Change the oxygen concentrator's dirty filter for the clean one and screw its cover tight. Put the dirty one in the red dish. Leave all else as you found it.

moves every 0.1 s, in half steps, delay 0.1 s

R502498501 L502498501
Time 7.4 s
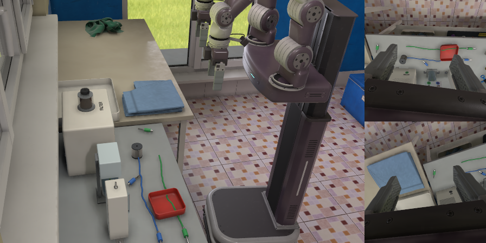C534 R526657623501600500512500401094e577565654 L537663549501600500512500401094e589565566

R502494501 L502494501
R502486501e500486500 L502484501e500486500
R502472501e500470500 L502472501e498470499
R502458501e500458500 L502458501e498458499
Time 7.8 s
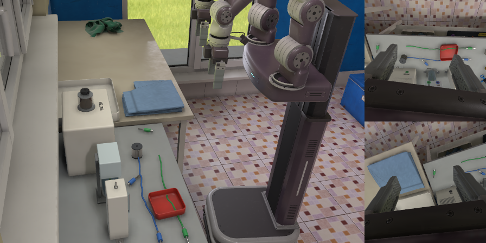C534 R526654623501600500512500401094e577562654 L537660549501600500512500401094e589562566

R502448501e504456502 L502448501e504456502
R502446501e505456503 L502444501e506456501
R502450501e502456501 L502452501e504458502
R502456501e500456500 L501456503e500458500
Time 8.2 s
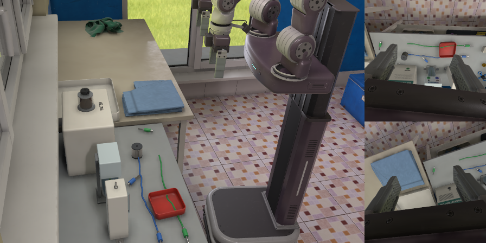C534 R526643623501600500512500401094e578553655 L537650549501600500512500401094e590553566

R502458501e500458500 L501458503e500456500
R502458501e500458500 L502458501e500456500
R502458501e500458500 L502458501e498458499
R502458501e498458499 L502458501e498458499
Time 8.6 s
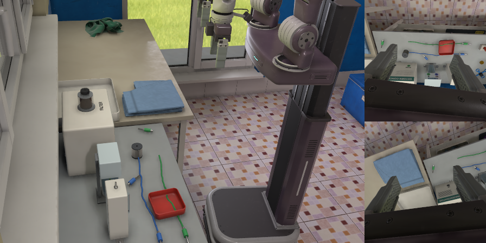C534 R526635622501600500512500401094e578544654 L537641549501600500512500401094e590544566

R502458501e500458500 L502458501e500458500
R501458503e500458500 L502456501e500458500
R501458503e500458500 L502456501e500458500
R502460501e498458499 L502460501e498458499
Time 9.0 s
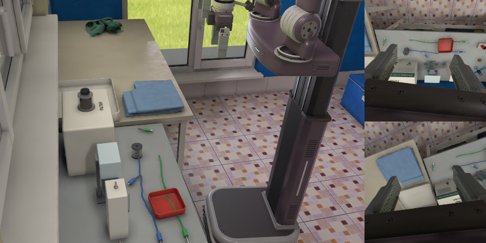C534 R526626623501600500512500401094e577535654 L537632549501600500512500401094e590535566

R504470502e495460497 L502470501e492460498
R502484501e496476498 L502484501
hold
R502498501
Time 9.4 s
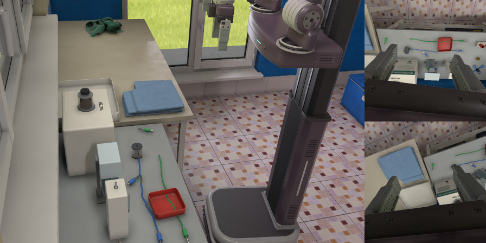C534 R526623623501600500512500401094e577530654 L537628549501600500512500401094e589530566

hold
hold
hold
B502502504
B506507513
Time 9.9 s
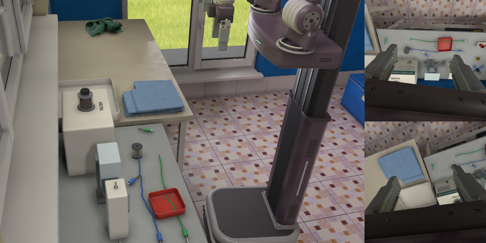C534 R526622622501600500512500401094e577530654 L537628549501600500512500401094e589530565

B511514526
B516520539
B521526550
B524532560
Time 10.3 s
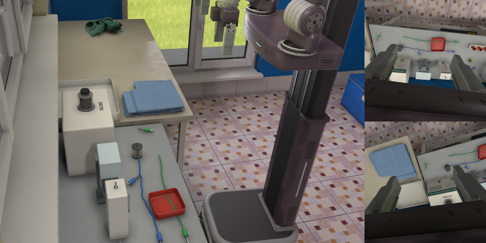C534 R521622606501600500523500403094e568530641 L539628534501600500522500402094e590530555

B527537568
B530540574
B531542578
B531543580
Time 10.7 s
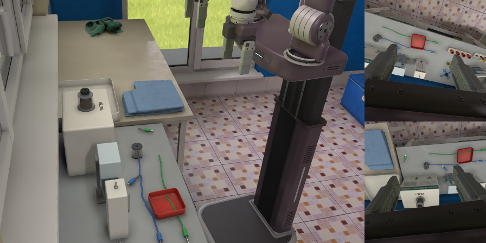C534 R516622568501600500542500409094e555530614 L549628502501600501542500409094e594530533

B531543580
B531542578
B530540573
B527536567
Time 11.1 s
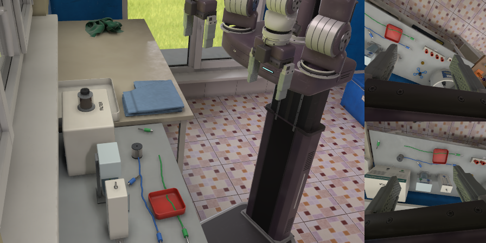C534 R520622528501600501562500421094e548530582 L567628470501600501561500421094e604530512

L502498505 B524531559
B520525549
B515520537
B510513525
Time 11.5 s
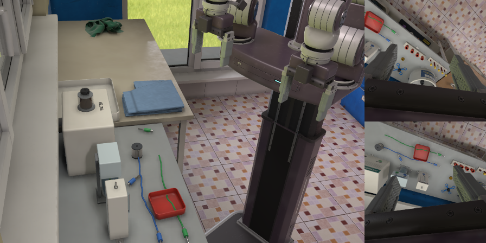C534 R528622502501600501573500431094e547530560 L583628453500600501572501431094e613530500

B505507513
hold
hold
hold
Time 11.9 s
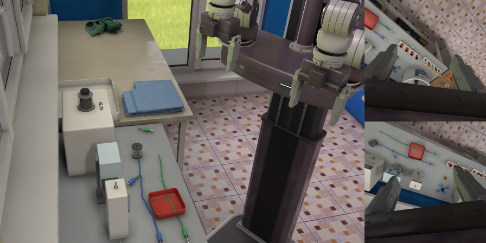C534 R529622500501600501574500433094e547530557 L585628451500600501574500433094e614530498

hold
hold
hold
hold
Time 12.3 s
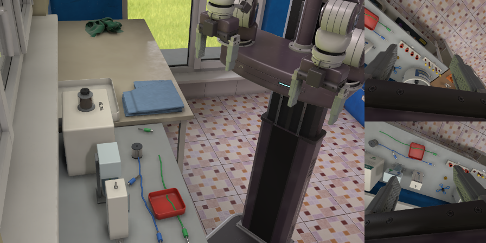C534 R529622499501600501574500433094e547530557 L585628451501600501574500433094e614530498

hold
hold
R477508517500522500470
R452520533500546500500
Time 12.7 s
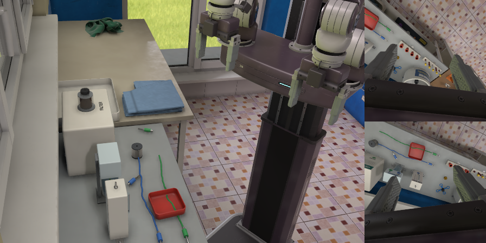C534 R528623500501600501570500429079e547530557 L585628451501600501574500433094e614530498

R422532551500570500500
R402538563499590502500
R393544572501600503500
R389544574501604503500
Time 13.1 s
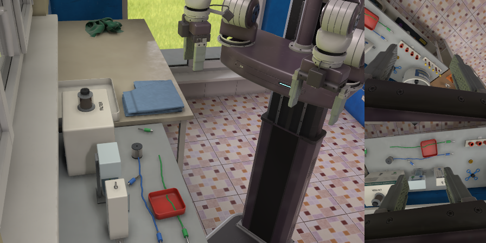C534 R509631512501600500518500402064e541531557 L585628451500600501574500433094e614530498

R389546574501604503500
R389544574501604503500
R389544574501604503500
R389544574503604504500
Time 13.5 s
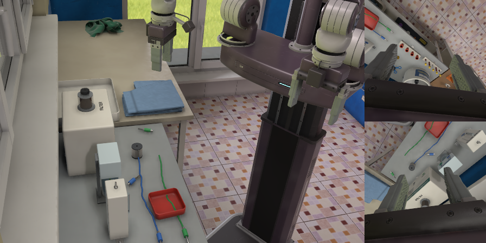C534 R486640527502600500447501415064e527535557 L585628451500600501574500433094e614530498

R389546574503604504500
R389546574501604503500
R389548574500604504500
R392552574503604504500
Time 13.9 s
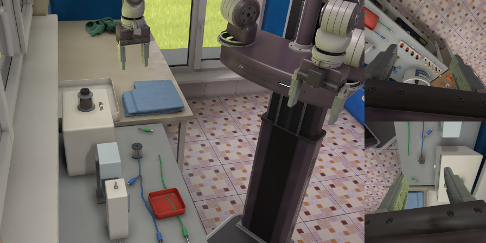C534 R464650542502600499403501474064e510544559 L585628451500600501574500433094e614530498

R395556573503602504500
R396558571503602504500
R397562569500604504500
R400566567500604504500
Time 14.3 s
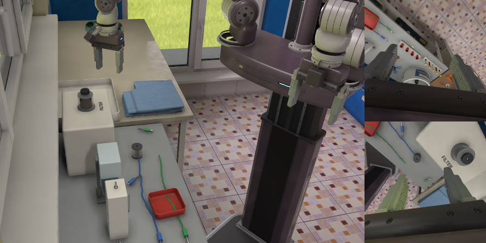C534 R442663556502600500411501546064e492558565 L585628451500600501574500433094e614530498

R403570566501604503500
R409570563503598504500
R428560550503580504500
R449544536500558504500
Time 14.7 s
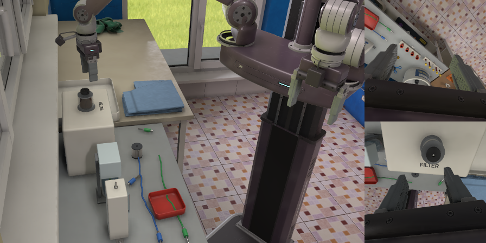C534 R423677568502600500460501592064e479578571 L585628451501600501574500433094e614530498

R474520518500532504500
R492504507
hold
R503498499
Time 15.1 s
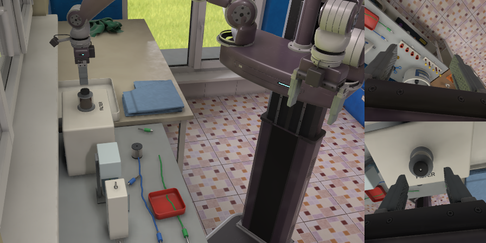C534 R420680571500600500473500596064e477583573 L585628451501600501574500433094e614530498

hold
hold
hold
R504496500
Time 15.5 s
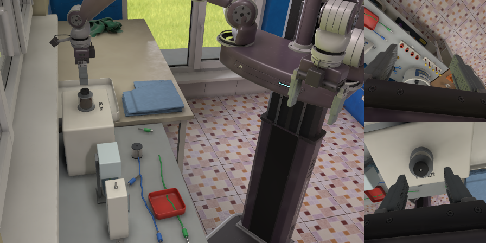C534 R419680571500600500473500596064e477583573 L585628451501600501574500433094e614530498

hold
hold
hold
hold
R504514497500500500484
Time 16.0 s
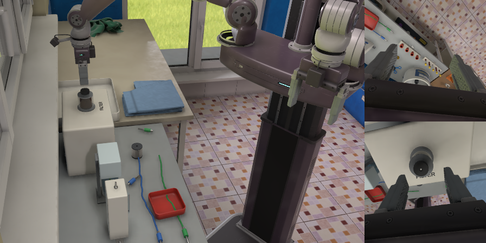C534 R420680570500600500473500596064e477583573 L585628451501600501574500433094e614530498

R504530493
R506540489
R506540489
R506538494
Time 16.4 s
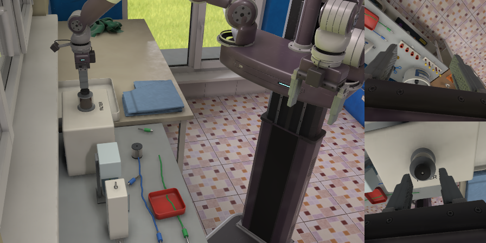C534 R420687569500600500473500596048e476588571 L585628451501600501574500433094e614530498

R505530498
R504518500
R503512499
hold
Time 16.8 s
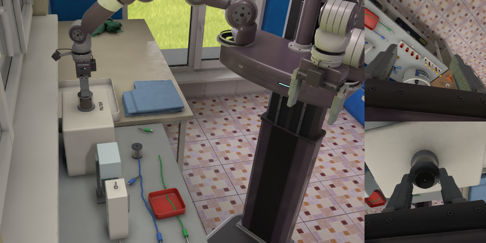C534 R421693568500600500473500596048e475592571 L585628451501600501574500433094e614530498

hold
hold
R504498502500500500460
R504498502500500500460
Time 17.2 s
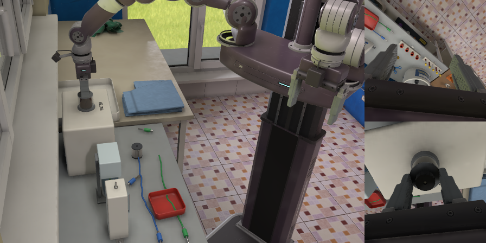C534 R420693568500600500473500596047e475592571 L585628451501600501574500433094e614530498

R504496502500500500467
hold
hold
hold
R504496502500452500500
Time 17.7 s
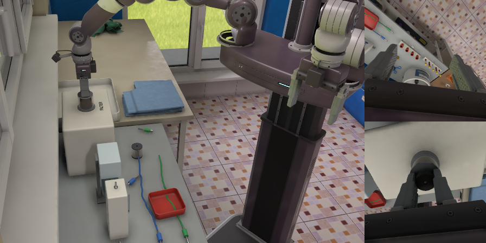C534 R420693568500600500473500596030e475592571 L585628451501600501574500433094e614530498

R504496502500402500500
R504496502502378501500
R504496502502378501500
R504496502502378501500
